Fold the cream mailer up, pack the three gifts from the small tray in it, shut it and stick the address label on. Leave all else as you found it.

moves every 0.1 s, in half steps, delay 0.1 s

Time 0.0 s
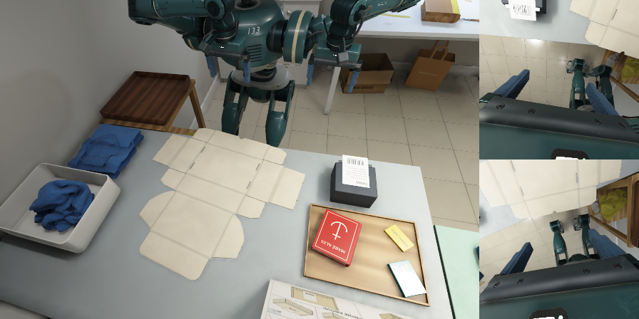C553 R480617422500600500407500537110e417573458 L558621407501600499407501537110e613578457

hold
R500494500 L500494500
R500480500e500482500 L500480500e500482500
R500464500e500464500 L500464500e500464500
R500456500e500454500 L500456500e500454500
R500462500e498458500 L500462500e502458500
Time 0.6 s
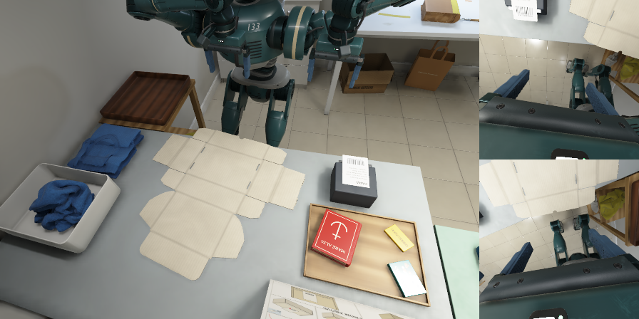C553 R480612422500600500407500537110e417569458 L558615407501600499407501537110e613575457

R500474500e498472500 L500474500e502472500
hold
hold
hold
hold
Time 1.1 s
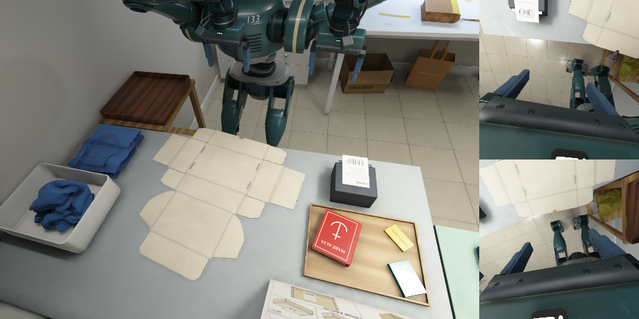C553 R480607422500600500407500537110e417563458 L558611407501600499407501537110e613569457

hold
R500500500 B500501500
B501506499
B503513498
B505520497
B507526497
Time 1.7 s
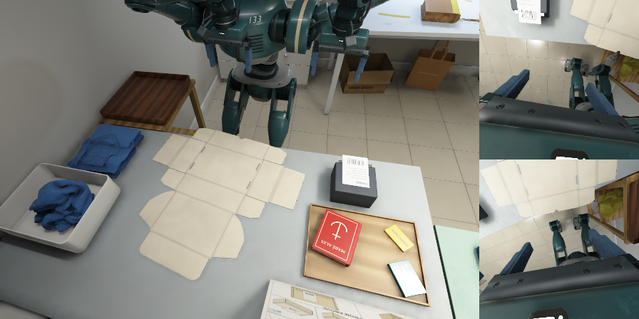C553 R483607420500600500407500538110e418563457 L560611405501600499407501538110e615569455

B508531496
B508534495
B508535495
B508535495
B508533495
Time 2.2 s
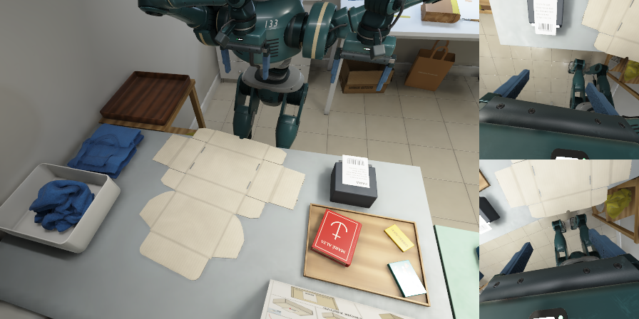C553 R495607410500600500408500539110e431563449 L573611394501600499408501539110e627569444

B507529496
B505523497
B504517498
B502510498
hold
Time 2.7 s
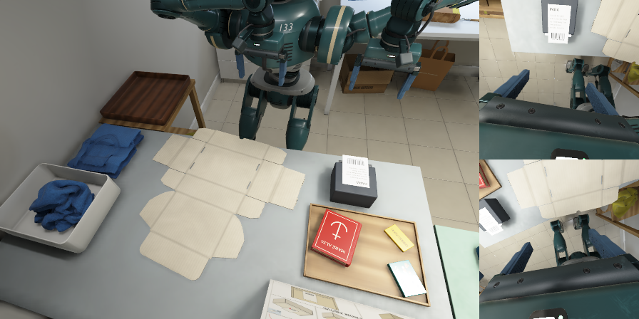C553 R505607402500600500409500540110e442563441 L582611386500600499408501540110e638569433

hold
hold
hold
hold
R482502502504520486470 L500518502500500500460
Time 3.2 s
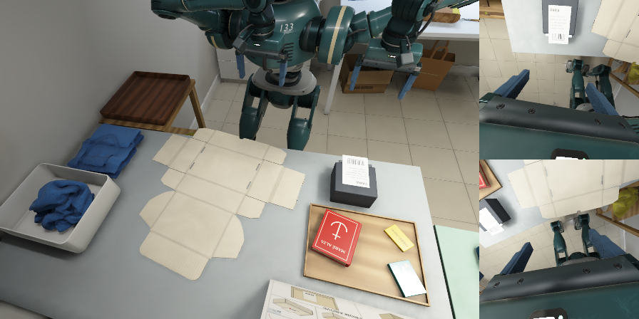C553 R505607402500600500409500540110e442563441 L582611385501600499408501540110e639569433

R462506507510542472500 L500540506500500500460
R444510509517566456500 L500564508500500500460
R438512507523580446500e381552556 L500578508500500500460
R436510505531588442500e381560570 L500588510500500500460
R440510505535586441500e395564576 L500590510500500500460
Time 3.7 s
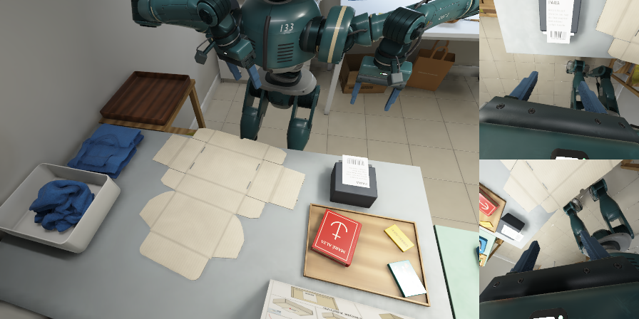C553 R493610404535594505443517581080e423571448 L582625387500600499408501540075e642575432

R446510503539584441500e407568581 L502590510500500500460
R448510499543584441500e421564587 L502590512500500500460
R450510497547580441500 L494590510500500500460
R450510495549578439500 L482590508500500500460
R452512493551576439500 L464582503500500500465
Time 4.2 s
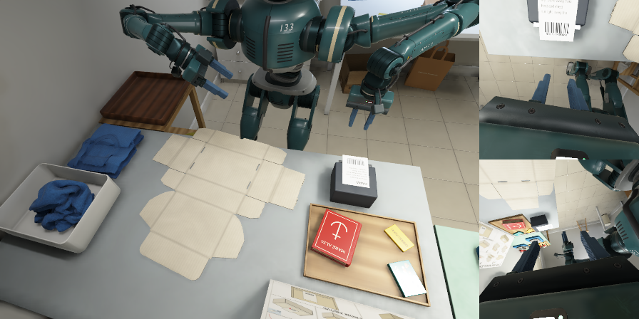C553 R480612404578563491520490598080e400588469 L582649389500600500409501540030e644582430

R454512491551572439500 L450570501
R462512493545558447500 L448548497
R468512493539544457500 L452530495e475676446
R474510494535538463500 L452520493e459634453
R470512492539542457500 L440516489500500500500e441604445
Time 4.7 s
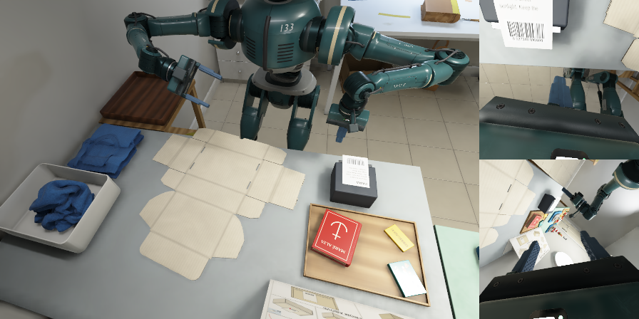C553 R470615402588532464548438562080e393600489 L570663389500600500408501540000e641615414

R462520491549552445500 L424514487e425588435
R456526489559558437500 L414512481e417560429
R454530489565560433500 L412512473e419530431
R456534489565558433500 L415514463e425504437
R456538487567556433500 L421514453e431486443
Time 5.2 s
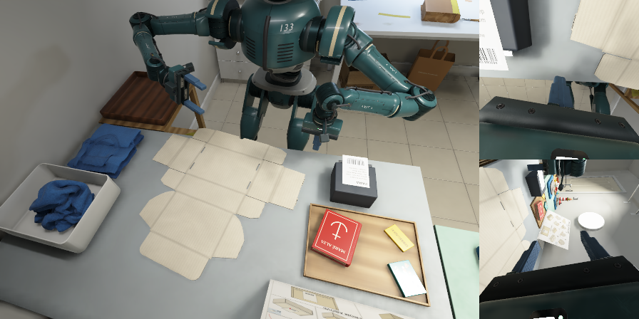C553 R460621400574514434520402501080e392605503 L549667383501600500408501540000e622634398

R458544487567556435500 L427514445e439480451
R462548487569556437500 L433516437e439490461
R466554487569556437500 L439516431e442504471
R466560487571558441500 L445516425e442508477
R470568486573558445500 L449516425e442504479
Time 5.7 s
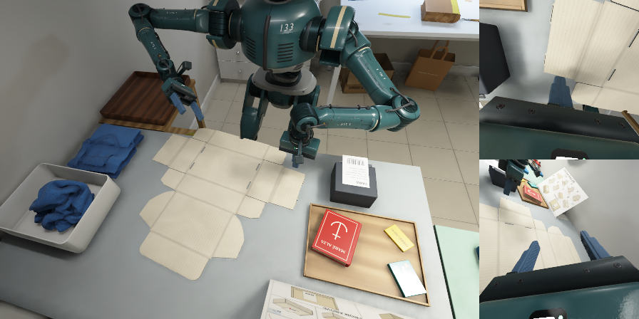C553 R450633396546527415451428451080e393599507 L531671368501600500408501540000e604632385

R476570488573558453500 L453516427
R482574488571560459500e527412414 L453516427
R488576488573562467500e540418395 L453514427500500504500
R494582488576566471500e550434379 L451516425
R500584488576572477500e546474375 L451518425
